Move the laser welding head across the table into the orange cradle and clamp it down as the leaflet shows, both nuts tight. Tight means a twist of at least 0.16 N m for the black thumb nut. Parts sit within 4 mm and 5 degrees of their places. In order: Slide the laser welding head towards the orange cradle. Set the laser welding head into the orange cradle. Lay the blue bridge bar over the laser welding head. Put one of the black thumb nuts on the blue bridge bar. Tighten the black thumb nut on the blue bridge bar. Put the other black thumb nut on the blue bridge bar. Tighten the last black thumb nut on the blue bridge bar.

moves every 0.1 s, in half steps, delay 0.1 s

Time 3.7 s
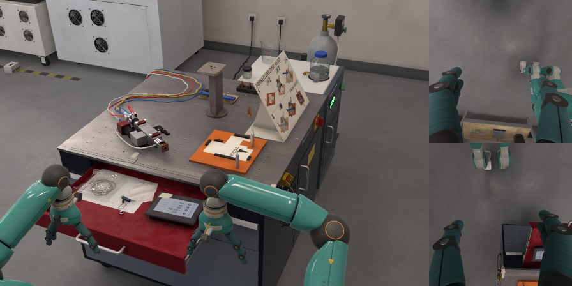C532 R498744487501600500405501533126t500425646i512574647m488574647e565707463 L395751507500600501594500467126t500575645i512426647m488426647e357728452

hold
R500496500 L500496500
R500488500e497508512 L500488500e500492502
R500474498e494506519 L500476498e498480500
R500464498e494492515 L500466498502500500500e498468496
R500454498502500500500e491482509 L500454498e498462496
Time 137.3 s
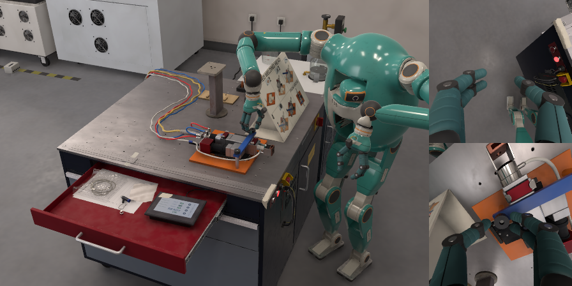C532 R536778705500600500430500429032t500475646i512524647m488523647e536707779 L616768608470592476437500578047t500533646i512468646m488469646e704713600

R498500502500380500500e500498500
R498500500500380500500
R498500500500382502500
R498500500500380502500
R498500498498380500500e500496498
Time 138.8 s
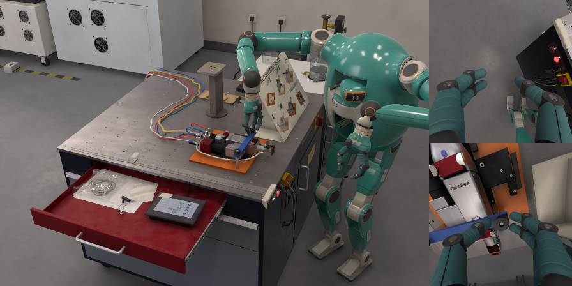C532 R535778705500600500553500585029t500477646i512523647m488522647e536707778 L616768608470592476437500578047t500533646i512468646m488469646e704713600

R502500500500428500500t500505500i500495500m500494500
Rt500505500i500495500m500500499
R500500500500496500500t500504498i500498499m500496498
Rt500511495i500493497m500491496
R500500500500508500500t500513494i500492496m500488496
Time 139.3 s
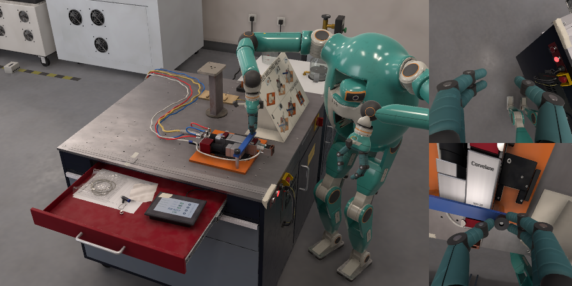C532 R536778704500600500513500599020t500481646i512517646m488519646e536707778 L616768608470592476437500578047t500533646i512468646m488469646e705713600

R500500500500550500500t500511496i500493498m500490497
R498500502500596500500t500512496i500493498m500489497e500494502
R498498502500616498500
R498498502500618498500t500513495i500492497m500488496
R498500502500620500500t500514495i500491497m500487496
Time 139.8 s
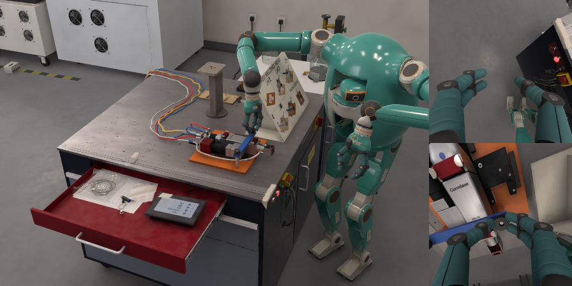C532 R536778705500600500573500568018t500482645i512516646m488518647e536707778 L616768608470592476437500578047t500533646i512468646m488469646e704713600

R498500502502620500500t500514494m500486495e500496500
R498500502502620498500
R498500502500622498500m500487496
R498500502500622500500t500512495
R498500502502620500500e500496500
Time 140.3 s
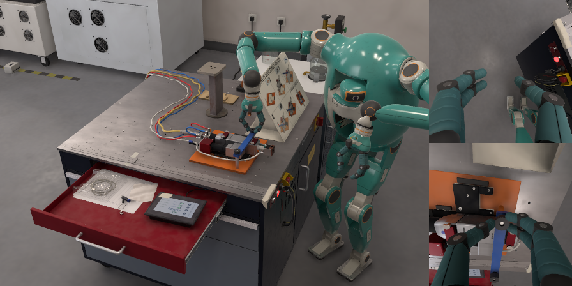C532 R536778705500600499593500463017t500483645i512516646m488518647e536707779 L616768608470592476437500578047t500533646i512468646m488469646e704713600

R500500502502618498500i500491497
R500500502500620500500
R500500502500620500500
R500500502502620498500e500496500
R500500502502620498500
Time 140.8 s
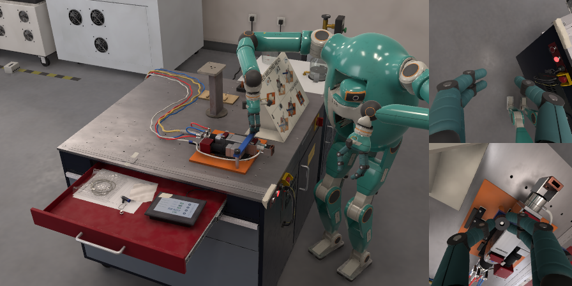C532 R536778705499600500507500400017t500483645i512517646m488518647e536707779 L616768608470592476437500578047t500533646i512468646m488469646e704713600

R500500500502620500500
R500500500502620500500t500511496i500492497m500488496
R498500502500620498500e500496500
R498500500500620498500
R500500500502620500500m500489496
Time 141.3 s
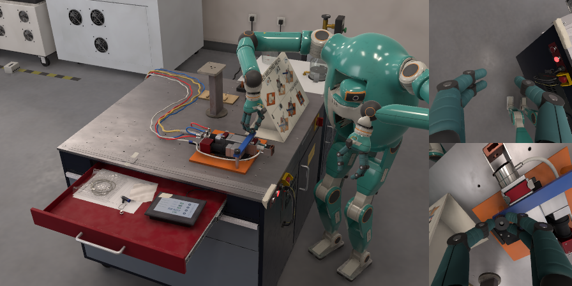C532 R536778705500600500413500450017t500483645i512516646m488517647e536707779 L616768608470592476437500578047t500533646i512468646m488469646e704713600

R500500500502620500500
R498500500502620498500
R498500500500620498500e500496500
R498500500500620500500t500508497i500495499m500492498
R498500500502620500500t500503499i500499499m500497499
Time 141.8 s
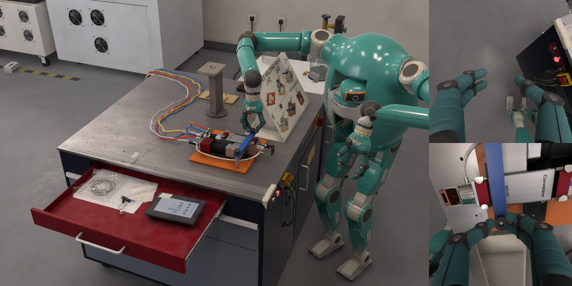C532 R536778704500600500417500556017t500482645i512516646m488517647e536707778 L616768608470592476437500578047t500533646i512468646m488469646e704713600

R498500500502604498500t500499500i500501500m500501500
R500500502500520498500t500498500i500503500m500502500
R502500502498430500500t500497500i500504500m500503500e500494502
R502500502498388502500t500497500i500505500m500505500
R502500502500380502500t500496500i500505501m500505500
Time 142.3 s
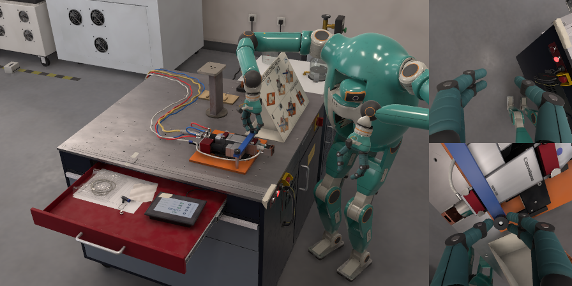C532 R536778705500600500428500570024t500479646i512519646m488519647e536707778 L616768608470592476437500578047t500533646i512468646m488469646e704713600

R502500502500380502500
R500500502500380500500e500496502
R498500504500382500500
R498500502498382500500i500501500
R500500502498380500500
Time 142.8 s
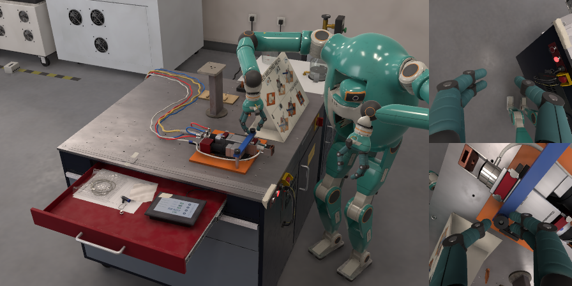C532 R536778705500600501406500466031t500475646i512523647m488524647e536707779 L616768608470592476437500578047t500533646i512468646m488469646e704713600

R498500502500380502500e500496502
R498500502500380502500
R498498500498380500500
R498500500500382500500
R498500500500382502500e500496498
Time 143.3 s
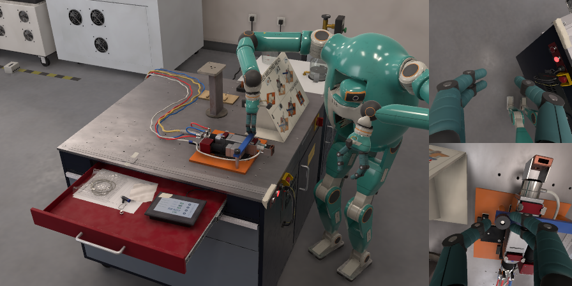C532 R536778706500600500490500400032t500475646i512524647m488524647e536707779 L616768608470592476437500578047t500533646i512468646m488469646e704713600

R498500498498382502500
R498500498498380500500
R498502498500380500500e500498498
R498500498500380502500
R498498496498380502500
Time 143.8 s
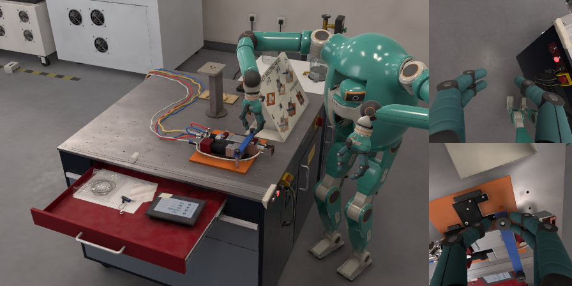C532 R535778705500600500585500447032t500475646i512524647m488524647e536707779 L616768608470592476437500578047t500533646i512468646m488469646e704713600

R500500496500380502500
R500500498500380502500e500498496
R502500498500380500500
R502500498498382500500
R502500498498382500500t500505500i500495500m500495500e500498498
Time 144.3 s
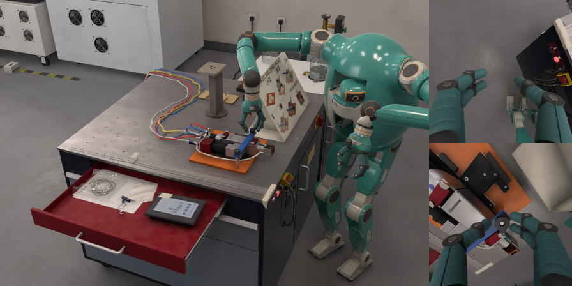C532 R535778705500600500584500554032t500475646i512524647m488524647e536707778 L616768608470592476437500578047t500533646i512468646m488469646e704713600

R502500500498380502500t500506500
R502500500500388502500i500494500m500495500
R502500500500430502500t500506500i500494500m500494500
R500500500500476500500t500503499i500498499m500498499
Rt500511496i500493497m500492497
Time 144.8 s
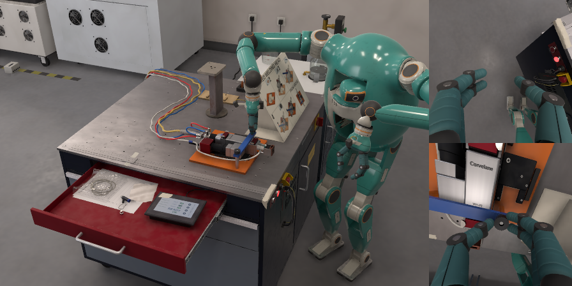C532 R536778704500600500513500599020t500481646i512518647m488519647e536708778 L616768608470592476437500578047t500533646i512468646m488469646e704713600

Rt500518491i500487494m500486494
Rt500519491
Rt500519491i500488495m500485494e502480498
Rt500520491i500486495m500484494e503464494
R500498500t500521490e503462494
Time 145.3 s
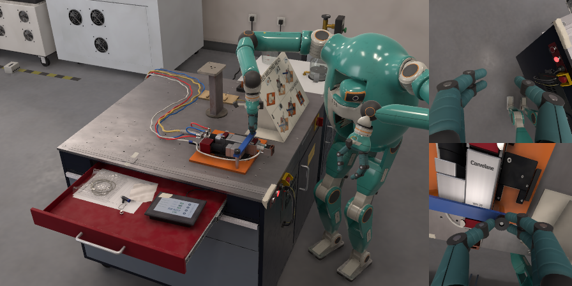C532 R536778704500600500513500599017t500483645i512516645m488517646e536706778 L616767608470592476437500578047t500533646i512468646m488469646e704713600

Re503466494
R500498500500506500500e503466494
R498498502500542500500e502476496
R498498502500586500500
R498498502500610500500
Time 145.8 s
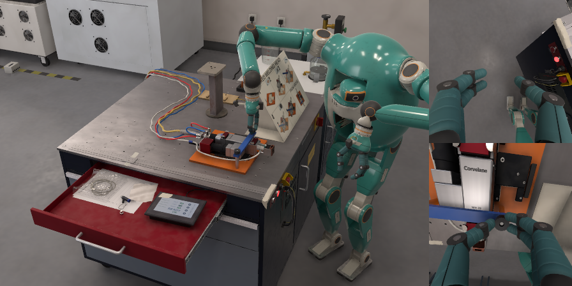C532 R536778704500600500534500594016t500483645i512515645m488517646e537698776 L616768608470593476437500578047t500533646i512468646m488469646e704713600

R498498502500614498500t500519492i500489496e502492500
R498498502500614498500t500520490i500487495m500483493
R498498500502614500500
R500500500502614500500m500482493
R500498502500616500500e502492500
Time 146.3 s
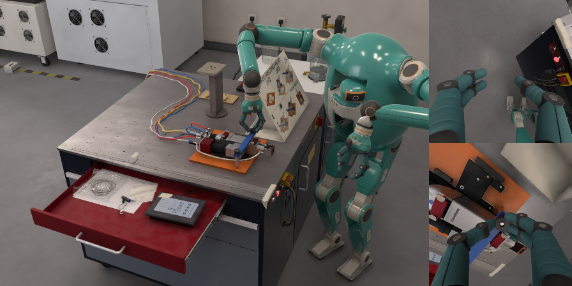C532 R535778705500600500599500515016t500484644i512515646m488518646e537697776 L616768608470592476437500578047t500533646i512468646m488469646e704713600

R500498502500616500500
R498498500500616500500
R498500500500614500500e500494500
R498498500500614500500
R498498500500614498500
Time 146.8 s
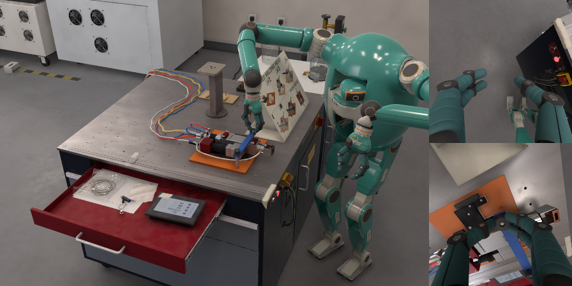C532 R536778706499600500560500420016t500484644i512515646m488518646e537695776 L616768608470592476437500578047t500533646i512468646m488469646e704713600

R498498500500614498500e502492498
R498498500502616500500
R498500500502616500500
R498500500500614500500e502492498
R498498500500616500500
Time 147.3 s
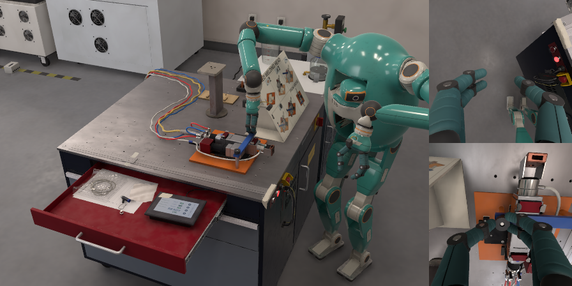C532 R537778705500600500459500409016t500484644i512515646m488518646e537694776 L616768608470592476437500578047t500533646i512468646m488469646e704713600

R496500500502616500500
R496500500502612498500
R496498502502594498500e502492498
R498500502502574500500
R498500504502562500500
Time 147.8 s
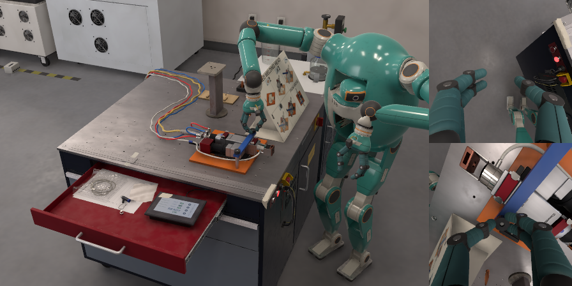C532 R537778705500600500402500482016t500484644i512515646m488518646e537693774 L616768608470592476437500578047t500533646i512468646m488469646e705713600

R498498504500560500500t500519492m500481492
R498500504500560500500
R498500504502558500500
R498500504502544498500
R500500504500530498500e502492500
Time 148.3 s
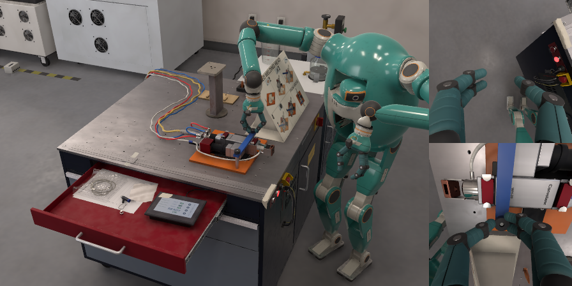C532 R536778704500600500406500535016t500483645i512514646m488518646e538692774 L616768608470592476437500578047t500533646i512468646m488469646e704713600

R501500506500522500500
R501500506502520500500
R501500506502520500500
R501500506502522500500i500490495
R500500502500500500500
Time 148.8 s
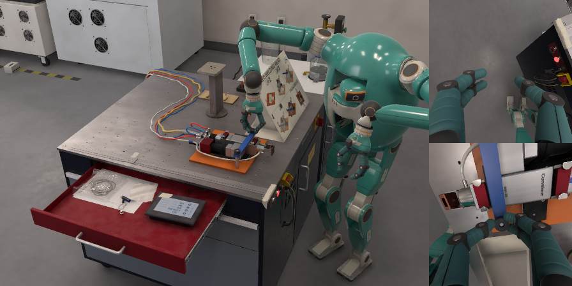C532 R536778704499600500415500553015t500483645i512513645m488518646e538691773 L616768608470592476437500578047t500533646i512468646m488469646e704713600

R500500502500490500500
hold
hold
hold
R500500502500510500500
R500500502500520500500
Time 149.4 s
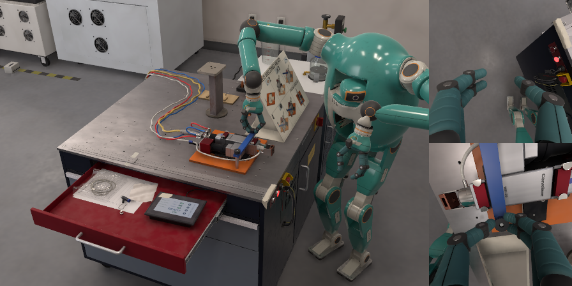C532 R536778704500600500414500551015t500483645i512513645m488518646e538691773 L616768608470592476437500578047t500533646i512468646m488469646e704713600

R500500502500524500500
R500500502500524500500
R500500500500498500500
Rt500520491i500491497m500480492
hold
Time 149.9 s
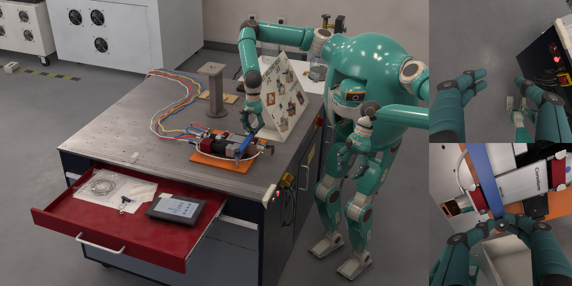C532 R536779704499600500421500561015t500483645i512513645m488518646e538692773 L616768608470592476437500578047t500533646i512468646m488469646e704713600

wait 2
R500498502t500517492i500492497m500483493
Rt500507498i500497499m500493498
Rt500499500i500501500m500501500
Rt500498500i500502500m500502500
Rt500497500i500503500m500503500
Rt500497500i500504500m500504500
Rt500494500i500509500m500506500
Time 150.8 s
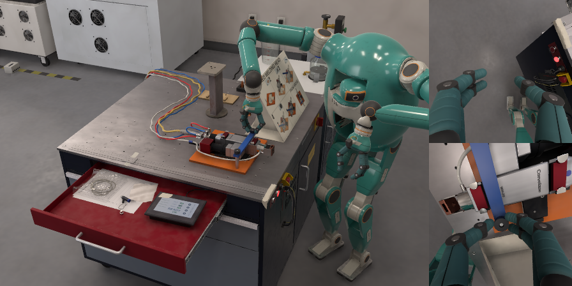C532 R536778704499600500420500559022t500480645i512516646m488521646e538692774 L616768608470592476437500578047t500533646i512468646m488469646e704713600

R500496500i500510500m500503500
R500484498t500496500i500507501m500502500
R500470498t500496500i500505501m500502500
R498456500t500488500i500511501m500511500
R494446499t500487500i500512500m500512500
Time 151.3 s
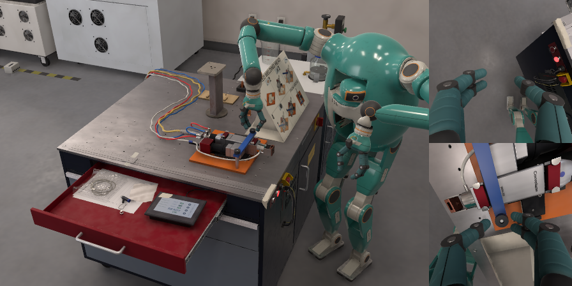C532 R536774704499600500420500560036t500473645i512526647m488526646e538690774 L616768608470592476437500578047t500533646i512468646m488469646e704713600

R487434493
R477428491e508470499
R473428491e510468497
R473434491i500501500
R479446490m500501500
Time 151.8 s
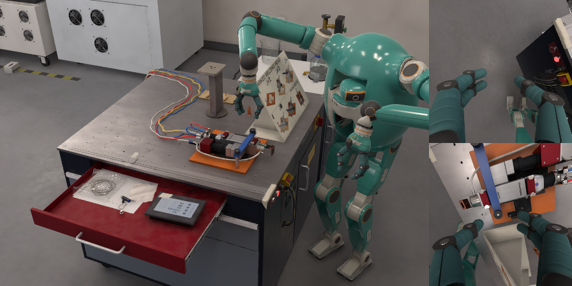C532 R531755702499600500420500560059t500461645i512537646m488537646e540683775 L616768608470592476437500578047t500533646i512468646m488469646e704713600

R485466494
R492480497
R496490498
hold
hold
